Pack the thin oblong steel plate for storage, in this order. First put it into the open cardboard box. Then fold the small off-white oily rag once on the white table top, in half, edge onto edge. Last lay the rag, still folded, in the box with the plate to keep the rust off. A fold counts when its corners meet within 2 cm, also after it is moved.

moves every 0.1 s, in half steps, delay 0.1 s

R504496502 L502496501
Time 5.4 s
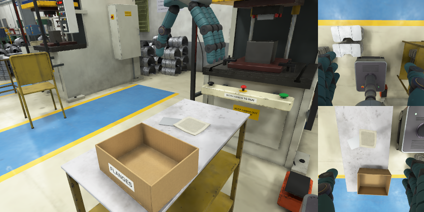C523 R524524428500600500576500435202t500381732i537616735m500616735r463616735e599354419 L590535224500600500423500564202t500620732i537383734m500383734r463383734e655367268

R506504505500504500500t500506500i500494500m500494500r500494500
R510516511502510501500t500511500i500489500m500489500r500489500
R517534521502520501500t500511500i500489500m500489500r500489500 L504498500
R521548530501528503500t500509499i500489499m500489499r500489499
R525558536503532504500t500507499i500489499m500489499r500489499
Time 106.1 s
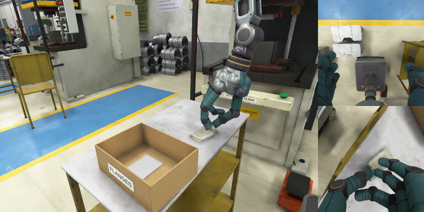C523 R557598432472596501404472504000t500491728i537533735m500520737r463471685e585408463 L590535224501600500423500564202t500620732i537383734m500383734r463383734e655367268

hold
hold
hold
Rt500483503i500506500m500507499
Rt500485502
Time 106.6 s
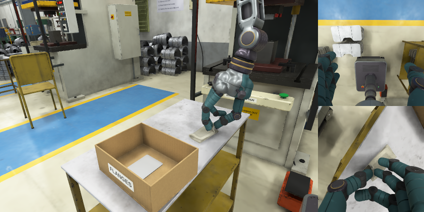C523 R558600433470595502405470507002t500490729i537534735m500520737r463471685e587411466 L590535224500600500424500564202t500620732i537383734m500383734r463383734e655367268

Rt500484502m500507499
Rt500484502m500507499
Rt500483502m500507499
Rt500484501m500507499
Rm500509499
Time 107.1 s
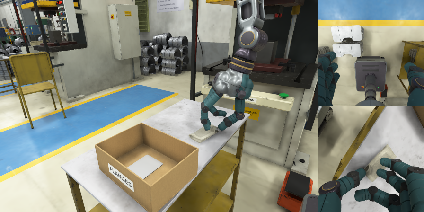C523 R558600433470595502405470507039t500464732i537539735m500532735r463471685e587411466 L590535224500600500424500564202t500620732i537383734m500383734r463383734e655367269

hold
Rt500498500m500505500
hold
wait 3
R503498499
hold
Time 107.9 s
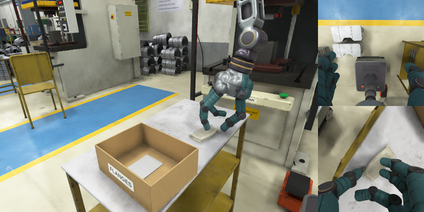C523 R558600433470595502405470507051t500458732i537539735m500538735r463471685e587411466 L590535224500600500423500564202t500620732i537383734m500383734r463383734e655367268

hold
hold
R503484499500496496500
R504472500500490491500
R500468500501482489500
R494474499501476487500
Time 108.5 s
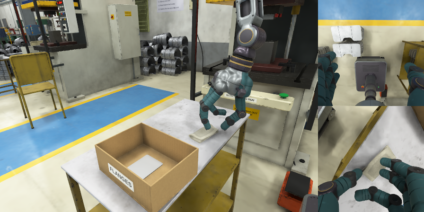C523 R558597433473596501404473504051t500458732i537539735m500538735r463471685e586407463 L590535224500600500423500564202t500620732i537383734m500383734r463383734e655367268

R486482496504472486500
R482490496506470487500
R480494495505468489500
R479494497505468489500
R482492496505468489500
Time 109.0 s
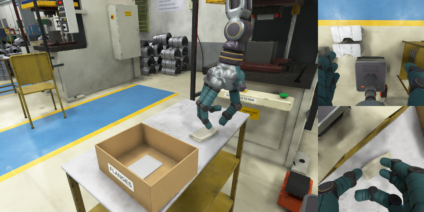C523 R555594432483599498404483478051t500458732i537539735m500538735r463471685e576398449 L590535224500600500424500564202t500620732i537383734m500383734r463383734e655367269

R480492495505468489500
R481494493506468487500
R480494495506470487500
R480494495507472490500
R484494497506474492500
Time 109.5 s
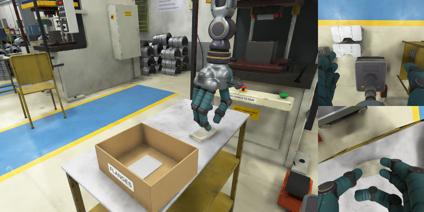C523 R550593430494600497413494450051t500458732i537539735m500538735r463471685e566395434 L590535224500600500423500564202t500620732i537383734m500383734r463383734e655367269

R488496497505478494500
R493496497503486495500
R498496499504494497500
hold
hold
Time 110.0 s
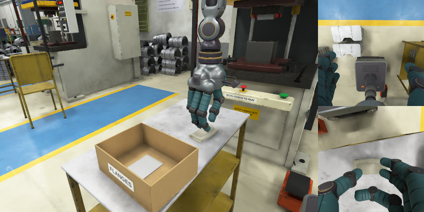C523 R546593430500600500423500436051t500458732i537539735m500538735r463471685e560395423 L590535224500600500423500564202t500620732i537383734m500383734r463383734e655367269

R503496499500500500500
hold
hold
Rr500506509
Rr500509511
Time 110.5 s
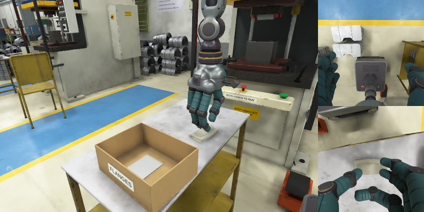C523 R546593430500600500423500436051t500458732i537539735m500538735r463471687e559395423 L590535224500600500423500564202t500620732i537383734m500383734r463383734e655367269

Rr500510511
Rr500510510
Rr500511510
Rr500511510
Rr500512509
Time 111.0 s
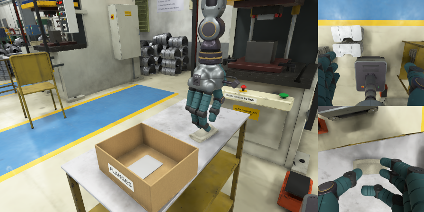C523 R546593430500600500423500436052t500458732i537539735m500538735r463486703e559395423 L590535224500600500423500564202t500620732i537383734m500383734r463383734e655367269

Rr500512509
Rr500513509
Rr500513508
Rr500513508
Rr500514507
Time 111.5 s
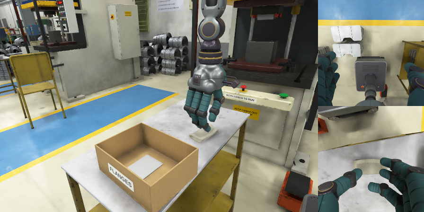C523 R546593430500600500423500436052t500458732i537539735m500538735r463507718e559395423 L590535224500600500423500564202t500620732i537383734m500383734r463383734e655367269

R504500502t500498500i500501500m500502500r500533517
R505512503t500497500i500503500m500503500r500530514
R506526505500498500500m500503500r500523510
R506536505
R506538505499498502500
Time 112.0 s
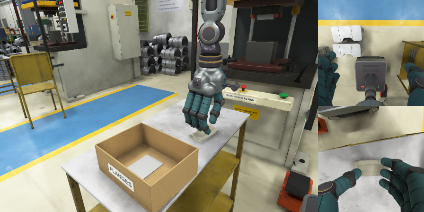C523 R547598431501600500423501436057t500456732i537542735m500541735r463541734e558400425 L590535224500600500423500564202t500620732i537383734m500383734r463383734e655367269

R505532503
R505522503
R503510499
hold
hold
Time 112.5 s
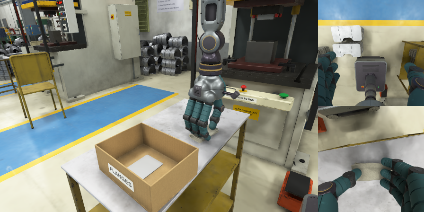C523 R548604431500600500424500435057t500456732i537542735m500541734r463542735e556405427 L590535224500600500423500564202t500620732i537383734m500383734r463383734e655367269

hold
Rt500503500i500497500m500498500r500497500
Rt500508500i500491500m500492500r500492500
Rt500512500i500487500m500488500r500488500
Rt500502500i500499500m500500501r500499500
